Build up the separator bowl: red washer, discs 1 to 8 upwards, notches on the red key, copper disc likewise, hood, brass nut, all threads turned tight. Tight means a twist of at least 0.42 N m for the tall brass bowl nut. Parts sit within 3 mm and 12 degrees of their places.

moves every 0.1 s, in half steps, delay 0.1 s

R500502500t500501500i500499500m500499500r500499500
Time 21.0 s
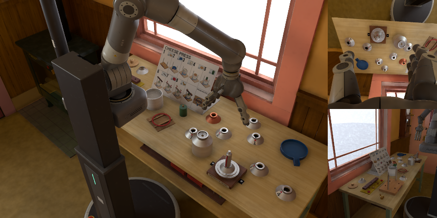C539 R556709494500600500427500568152t500408676i530590678m500590678r470590678e471589492

R497508511t500509500i500491500m500491500r500491500
R492518529t500512500i500488500m500488500r500488500
R485532555500502500500t500511499i500489499m500489499r500489499
R479544577500504500500t500502501i500501500m500501500r500501500
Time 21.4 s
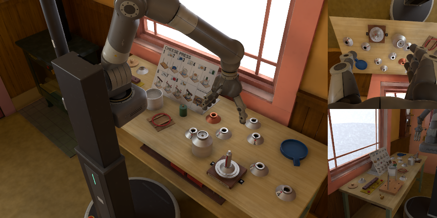C539 R555711497500600500427500568143t500415677i530582679m500582679r470582679e472589492

R472552594500506500500t500513503i500495502m500495502r500495502
R469558602500510500500t500501500i500499500m500499500r500499500
R468560603500512500500
R468560603500512500500t500501500i500500499m500500499r500500499
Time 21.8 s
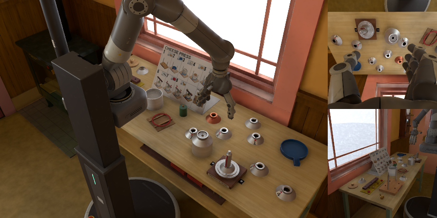C539 R548723519500600499431500573129t500424678i530576679m500576679r470576679e477590497

R464560602501512499500t500517501i500492501m500492501r500492501
R457562600501514499500t500504500i500498500m500498500r500498500
R448562594501514499500t500511501i500493501m500493501r500493501
R443564591501512501500t500490498i500504499m500504499r500504499
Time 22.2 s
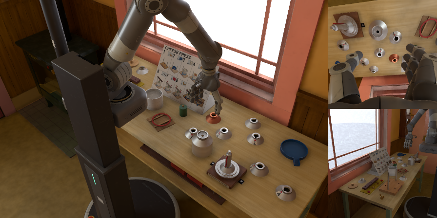C539 R540736542500600499439501579118t500431678i530572679m500572679r470572679e486592505

R436562584501512501500e533514551
R430560578501512499500i500505499m500505499r500505499e526512558
R425558569501512499500
R424556559500512500500t500498499
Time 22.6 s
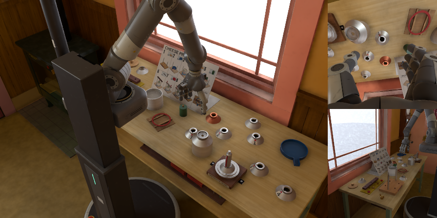C539 R525750560500600500446500584129t500423677i530575678m500575678r470575678e495596518

R424554554500510500500e516516564
R426550547501510499500e518520552
R428546540503510500500e515520549
R431546537501510501500e512522554
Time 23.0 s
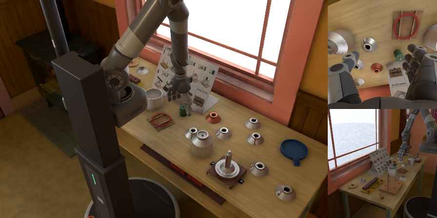C539 R511760570500600499452501588131t500422676i530576678m500576678r470576678e499600534

R434546534500510500500e512526557
R437546532500510500500e505526567
R439548529500508500500e505530567
R441552530503506500500e519544553
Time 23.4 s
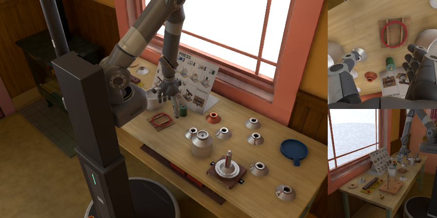C539 R495770578500600499459500591131t500422676i530576678m500576678r470576678e502607549

R445554529503506500500e531554542
R454556524503506500500
R464558520
R478550512
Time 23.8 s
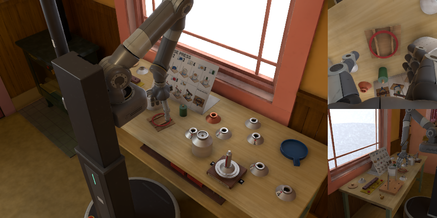C539 R483782584500600500463500593131t500422676i530576678m500576678r470576678e509620560

R491536505503500500500
R497520500
hold
hold
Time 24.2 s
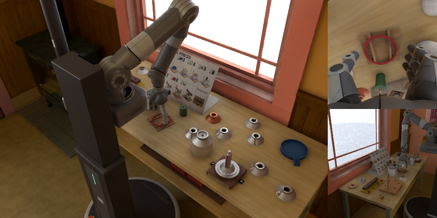C539 R481789585500600501463499593131t500422676i530576678m500576678r470576678e515630563

hold
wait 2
R500504497
hold
hold
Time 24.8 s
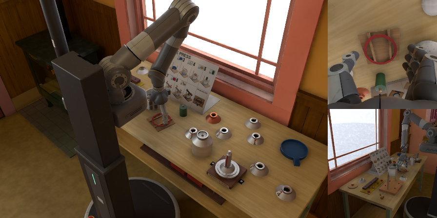C539 R481788586500600502463498593131t500422676i530576678m500576678r470576678e515630562

hold
R502522496t500504500i500497500m500497500r500497500
R505540493t500512500i500489500m500489500r500489500
R506542495t500512500i500489500m500489500r500489500
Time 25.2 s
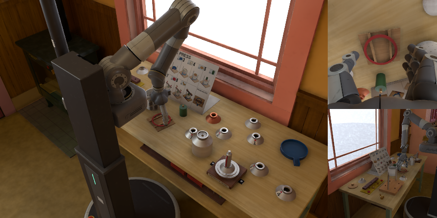C539 R482789585500600502463498593131t500422676i530576678m500576678r470576678e516632562

R501532499i500489500m500489500r500489500
R499518499t500505500i500489500m500489500r500489500
Rt500502500i500495500m500499500r500495500
Rt500497501i500501500r500501500
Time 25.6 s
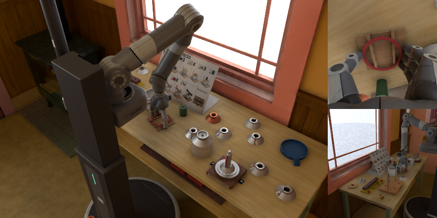C539 R482797584500600502463498593108t500432676i530562678m500564678r470563678e520640563

R500504500t500501501i500501500m500498500r500501500
Rt500505501i500499500m500495500r500499500
Rt500511500i500493500m500490500r500493500
Rt500511500i500492500m500490500r500492500
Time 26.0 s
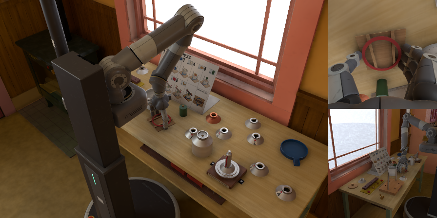C539 R482797584500600502463498593109t500431677i530561678m500563678r470561678e520640562

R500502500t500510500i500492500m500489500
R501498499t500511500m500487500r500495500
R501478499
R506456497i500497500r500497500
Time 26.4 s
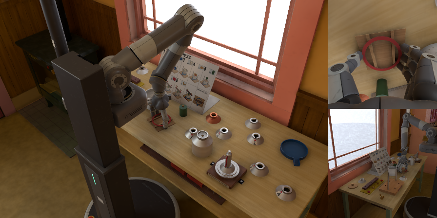C539 R482796584500600502463498593106t500433676i530556678m500563678r470556678e520639562

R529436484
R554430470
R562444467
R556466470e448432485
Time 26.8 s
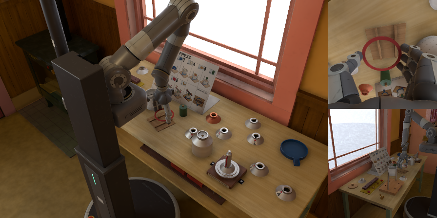C539 R487785582500600502463498593106t500433676i530556678m500562678r470556678e513622556

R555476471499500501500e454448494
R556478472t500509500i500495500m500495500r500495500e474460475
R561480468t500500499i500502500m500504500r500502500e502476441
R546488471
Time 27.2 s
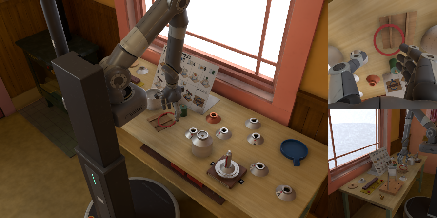C539 R501776575499600502463498593084t500444676i530553678m500551678r470553678e505611552

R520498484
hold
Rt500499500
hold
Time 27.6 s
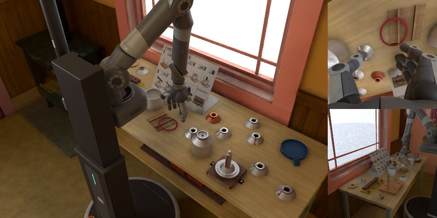C539 R507774571499600502463498593089t500443676i530555678m500555678r470555678e508610544

R499504499t500498500i500502500m500502500r500502500
R489508502500506500500t500490500i500511500m500510500r500510500
R477512508500516500500t500483500i500517500m500517500r500517500
R471514510500526500500
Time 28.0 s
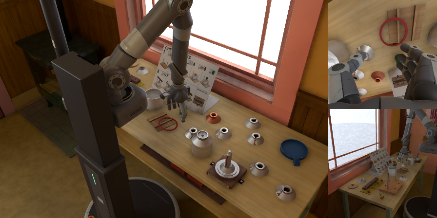C539 R507774571499600501464498593091t500442676i530556678m500556678r470556678e507611546

R470514509500536500500t500490500e494502520
R471514507500540500500e519512485
R467518509500550500500e547528454
R460522513500562500500e559544446
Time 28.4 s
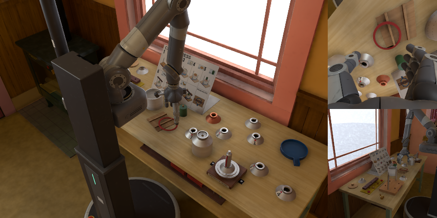C539 R501776573500600501489499599122t500426676i530572678m500572678r470572678e507612550

R463528513500568500500e555554460
R471538510500568500500
R483544508500562500500
R491542502500554500500
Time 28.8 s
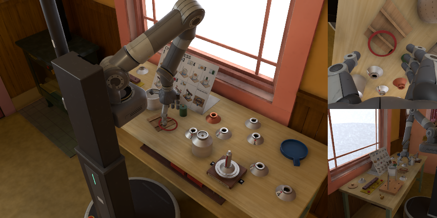C539 R493782576500600501537499593124t500425676i530572678m500572678r470572678e520626542

R497538500500536500500
R497532500500518500500
R497522500
R500512500500500500500
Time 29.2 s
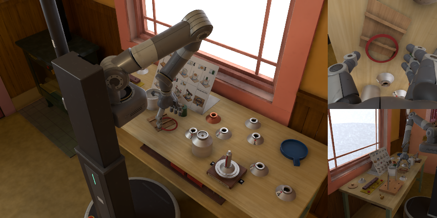C539 R492790576500600500562500578124t500425676i530572678m500572678r470572678e528638540

hold
hold
R500504500t500502500i500499500m500499500r500499500
R500516500t500504500m500498500
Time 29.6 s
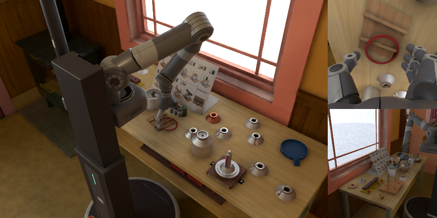C539 R492792576500600500562500578124t500426676i530572678m500572678r470572678e528639540

R500530500t500508501i500497501m500497501r500497501
R500532500t500501500i500499500m500499500r500499500
R499526501t500504500i500498500m500497500r500498500
R500516500t500506500i500496500m500496500r500497500
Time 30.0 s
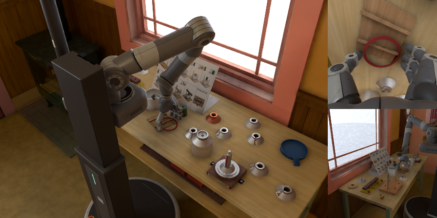C539 R492797576500600500562500578117t500430676i530570678m500570678r470570679e530644541

R500506500t500509501i500495501m500495501r500495501
Rt500497500i500500499m500501500r500500499
Rt500493500i500501500r500501500
Rt500498499i500498499m500497499r500498499
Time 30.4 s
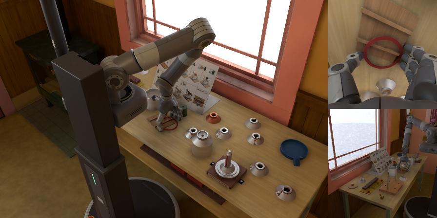C539 R492798577500600500562500578111t500433677i530568678m500567678r470568678e530646541

Rt500503499i500495500m500496500r500495500
Rm500495500
Rt500504500i500495500m500495500r500495500
Rt500500501r500496500
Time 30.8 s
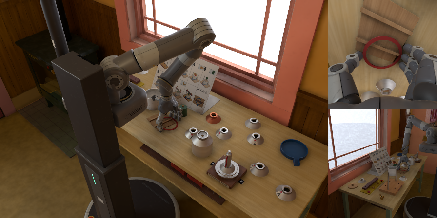C539 R492798577500600500562500578108t500434676i530564678m500565678r470565678e530646541

Rt500501500i500499500m500499500r500499500
Rt500505501i500498501m500498501r500499501
Rr500499501
Rt500507500i500496500m500495500r500496500
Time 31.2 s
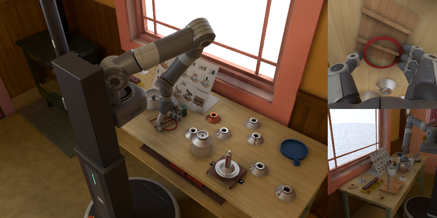C539 R492798577500600500562500578107t500434676i530562678m500564678r470562678e530646541

Ri500496500m500494500
hold
Rt500504500i500497500m500494500
Rt500504500i500496500r500498500
Rt500505500i500495500m500494500
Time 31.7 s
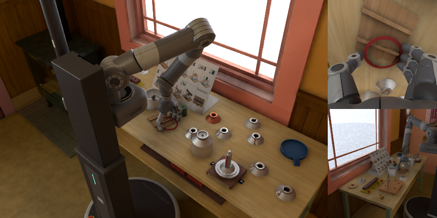C539 R492798577501600501562499578102t500437676i530560678m500562677r470559678e530646541

R500502500t500507500i500494500m500494501r500497500
R500498500499500501500t500508500i500493500m500494501r500497500
R500494500t500506500i500494500m500497501
R499488501t500504500i500496500m500498500r500499500
R499482499t500501500r500501500
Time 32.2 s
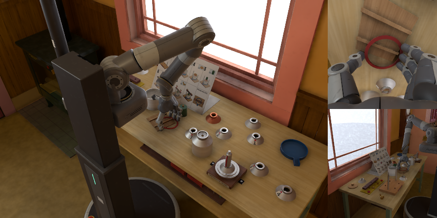C539 R492796577500600500562500578096t500440676i530557678m500559678r470556678e530644541

R499478499
R500480500t500500501i500501500m500497500
R500484500r500501500
Rm500498500
